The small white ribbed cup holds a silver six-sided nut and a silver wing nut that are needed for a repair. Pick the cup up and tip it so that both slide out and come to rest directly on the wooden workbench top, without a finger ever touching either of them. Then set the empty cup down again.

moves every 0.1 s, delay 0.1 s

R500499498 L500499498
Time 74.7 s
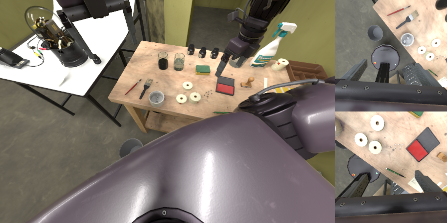C563 R565585342500600500585500552110e604502279 L464550323500600500585500552110e450479236

hold
R499501499500499502500
R497504500500498504500
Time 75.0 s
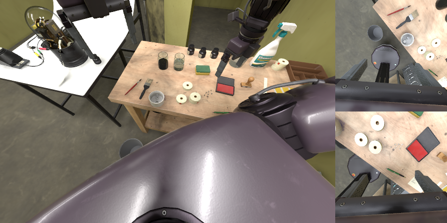C563 R565585342500600500585500552110e604502279 L464550323500600500585500552110e450479236

R495508501499496507500
R493511502499494510500e512518505
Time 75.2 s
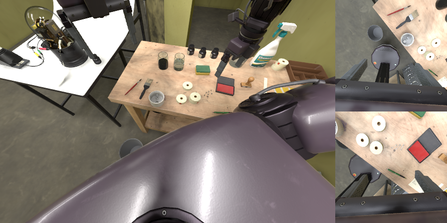C563 R564586342497600499585503553110e605503279 L464550323500600500585500552110e450479236

R490514504500492513500e515524506
R487517504500490515500e515527507
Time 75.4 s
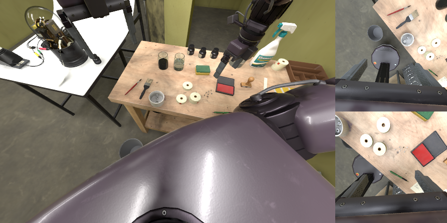C563 R563589343489599498582510557110e607506279 L464550323500600500585500552110e450479236

R483519504500489516500e514530509
R477521504501487517500e513533512 L499500498
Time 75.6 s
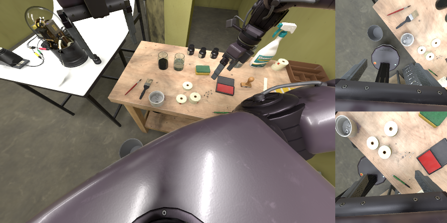C563 R559594345475597496573521564110e612516281 L464550323500600500585500552110e449480236

R472522505502485519500e511535515
R468523505504483519500e509538517
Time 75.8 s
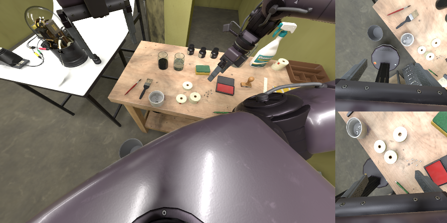C563 R553599346463593493562530572110e615523284 L464550323500600500585500552110e449479236

R463523505505482519500e505539521
R458522504506481519500e501537524
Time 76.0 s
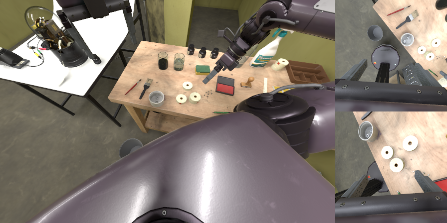C563 R548603347453588491551535578110e616528286 L464550323500600500585500552110e449479236

R455521502508480518500e496535526
R454519500509479517500e493530528
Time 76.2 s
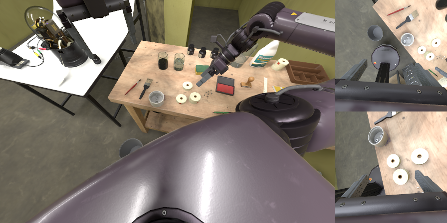C563 R539608348442581487533538586110e616536291 L464550323500600500585500552110e449479236

R454518499510479515500e488525531
R455516497511479513500e484521531
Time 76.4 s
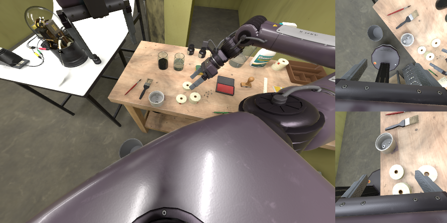C563 R528613349434573482514535593110e614543297 L464550323500600500585500552110e449479236

R458514496512480512500
R462513495512481510500
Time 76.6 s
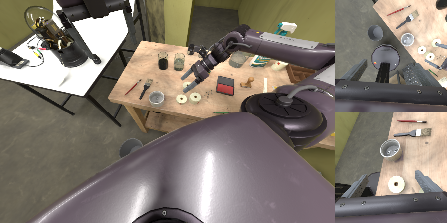C563 R518616348431568476495528596110e611547304 L464550323500600500585500552110e449479236

R466511496511483508500e481510526
R471509497511484507500e481502524
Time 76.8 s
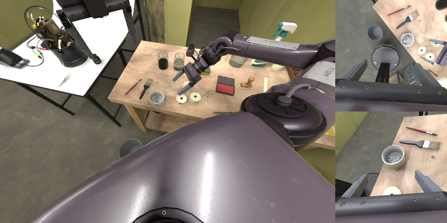C563 R510620348429565472478518596110e607551310 L464550323500600500585500552110e450479236

R476507498511485506500e481497522
R482507498510488504500e484499516
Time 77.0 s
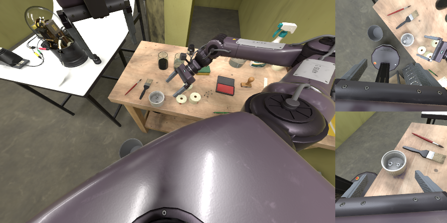C563 R503622347429563468465509593110e603551315 L464550323500600500585500552110e450479236

R486506497508490503500e486498513
R490504498506492502500e488497512
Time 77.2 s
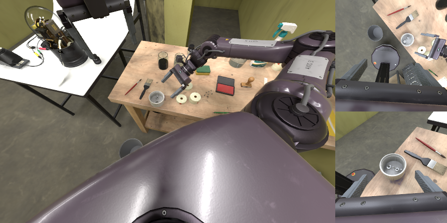C563 R499624347430563466456500590110e599551319 L464550323500600500585500552110e450479236

R493502499505495501500e491497507
hold
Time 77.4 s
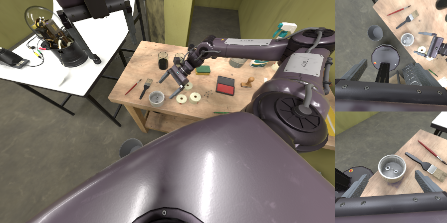C563 R497625347432564464450495586110e597550321 L464550323500600500585500552110e450479236

R499500498501499500500
hold
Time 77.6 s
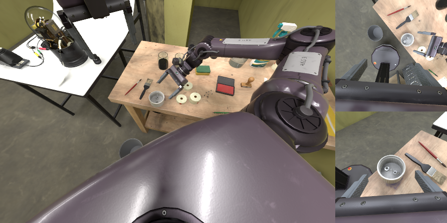C563 R496625347432564464448493585110e596550322 L464550323500600500585500552110e450479236

R500499499
hold
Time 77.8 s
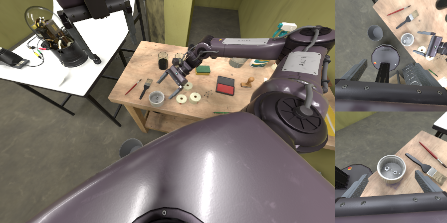C563 R496626347432564464448492585110e596550322 L464550323500600500585500552110e450479236

hold
hold
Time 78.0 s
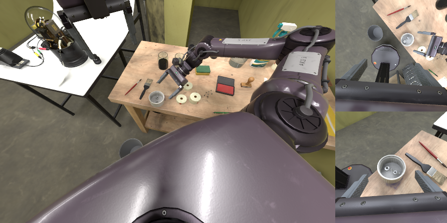C563 R496625347432564464448493585110e596550322 L464550323500600500585500552110e450479236

R499498497
hold
hold
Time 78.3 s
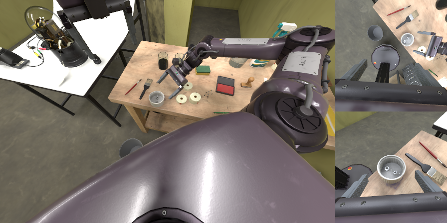C563 R496625347432564464448493585110e596550322 L464550323500600500585500552110e450479236

R499500498
R495504496
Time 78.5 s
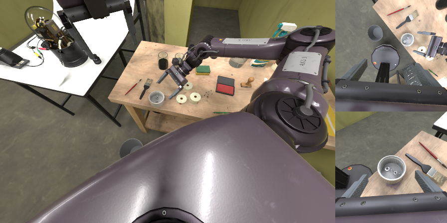C563 R496625347432564464448493585110e596550322 L464550323500600500585500552110e450479236

R490509494
R485514492
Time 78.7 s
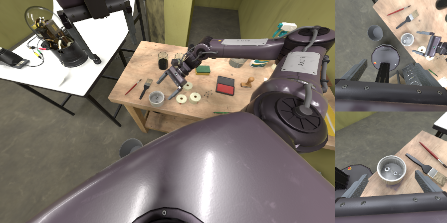C563 R494627346432564464448493585110e595550322 L464550323500600500585500552110e450479236

R483516491
R483516490
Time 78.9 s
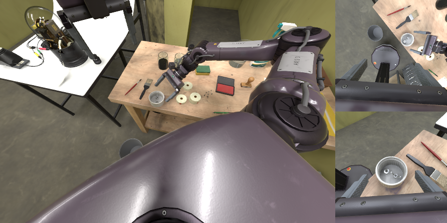C563 R491630344432564464448493585110e593551324 L464550323500600500585500552110e450479236

R485514491
R487511492
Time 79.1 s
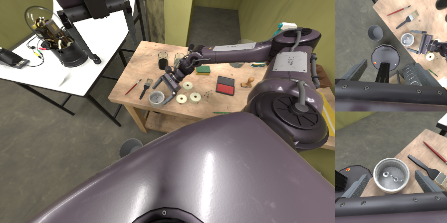C563 R487634342432564464448493585110e591553326 L464550323500600500585500552110e450479236

R489510493
R491507495
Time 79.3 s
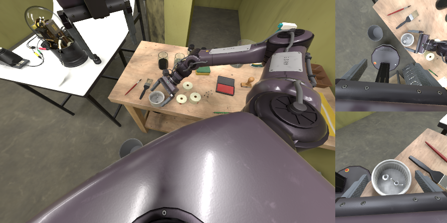C563 R484637341432564464448493585110e588555328 L464550323500600500585500552110e450479236

R493505495
hold
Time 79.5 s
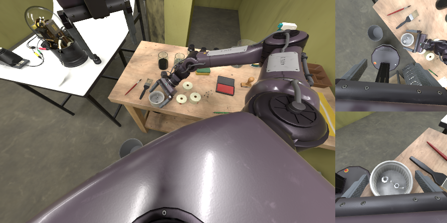C563 R482638340432564464448493585110e587555328 L464550323500600500585500552110e450479236

R499500498
hold
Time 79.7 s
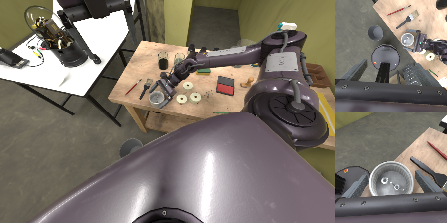C563 R482639340432564464448493585110e587555329 L464550323500600500585500552110e450479236

R500499498500500500460
R500499498500500500460
R500499499500500500460
hold
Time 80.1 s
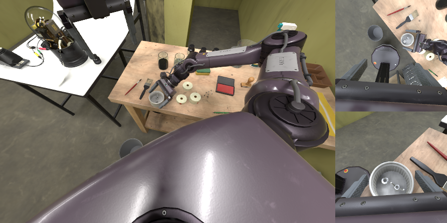C563 R482639340432564464448493585110e587555328 L464550323500600500585500552110e450479236

hold
R500500498500500500460
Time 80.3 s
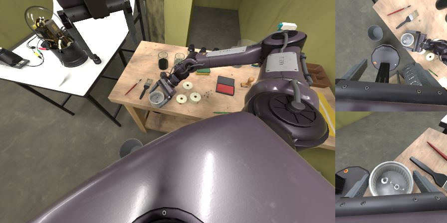C563 R482639340432564464448493585093e587555328 L464550323500600500585500552110e450479236

R500500498500500500460
R500500498500500500490
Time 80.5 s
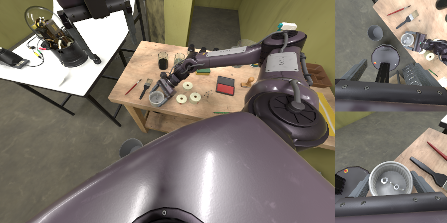C563 R482639340432564464448493585089e587555328 L464550323500600500585500552110e450479236

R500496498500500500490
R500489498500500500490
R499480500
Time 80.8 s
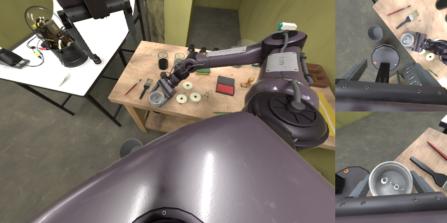C563 R482638339432564464448493585089e587555328 L464550323500600500585500552110e450479236

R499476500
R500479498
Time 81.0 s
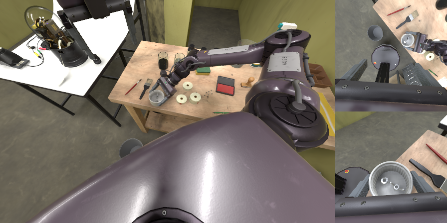C563 R482635340432564464448493585089e588554327 L464550323500600500585500552110e450479236

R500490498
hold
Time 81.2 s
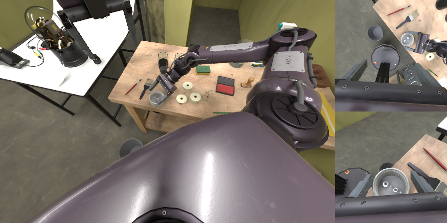C563 R482630340432564464448493585089e590553327 L464550323500600500585500552110e450479236

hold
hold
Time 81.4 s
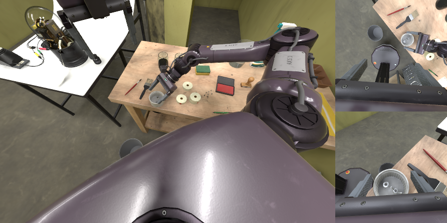C563 R482629340432564464448493585089e590553327 L464550323500600500585500552110e450479236

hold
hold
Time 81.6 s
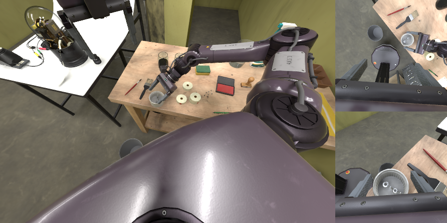C563 R482630340432564464448493585089e590553327 L464550323500600500585500552110e450479236

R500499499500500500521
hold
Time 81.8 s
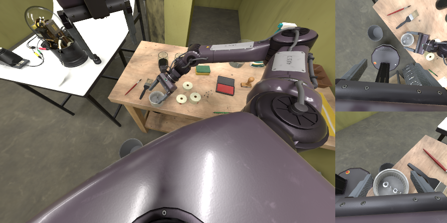C563 R482630340432564464448493585088e590553327 L464550323500600500585500552110e450479236

hold
hold
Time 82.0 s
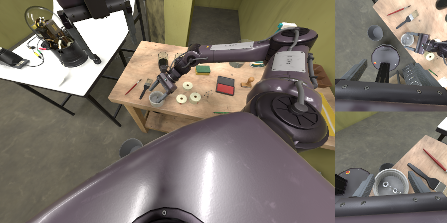C563 R482630340432564464448493585079e590553327 L464550323500600500585500552110e450479236

hold
hold
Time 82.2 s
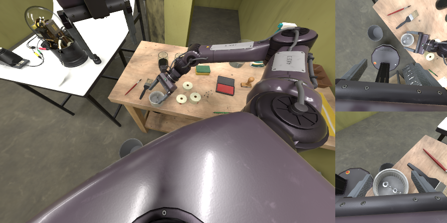C563 R482630340432564464448493585100e590553327 L464550323500600500585500552110e450479236

hold
hold
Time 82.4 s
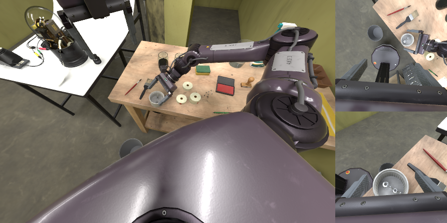C563 R482630340432564464448493585110e590553327 L464550323500600500585500552110e450479236

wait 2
R500506498501501500500
R500514498e496501502
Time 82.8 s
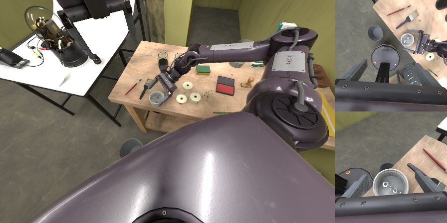C563 R482630340432564464448493585110e590553327 L464550323500600500585500552110e450479236

R500516498
R499514499
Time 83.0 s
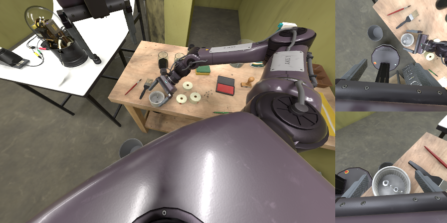C563 R482634340432564465449492585110e589553328 L464550323500600500585500552110e450479236

R500513499
R500509499
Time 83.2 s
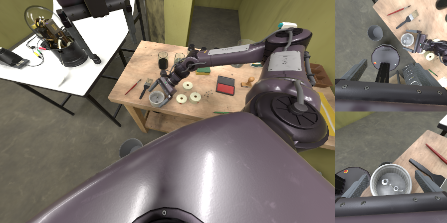C563 R482637340432564465449492585110e588554328 L464549323500600500585500552110e450479236

R500504498
hold
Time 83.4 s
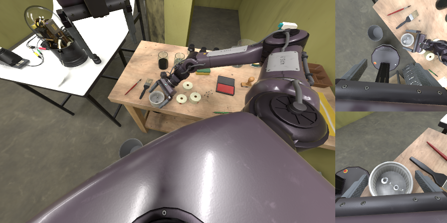C563 R482638340432564465449492585110e587554328 L464550323500600500585500552110e450479236

R500499499
R500499499500500500460
R500499499500500500460
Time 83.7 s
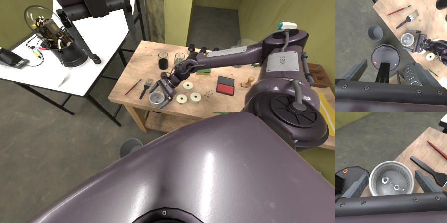C563 R482639340432564465449492586110e587555328 L464549323500600500585500552110e450479236

R499499499500500500460
hold
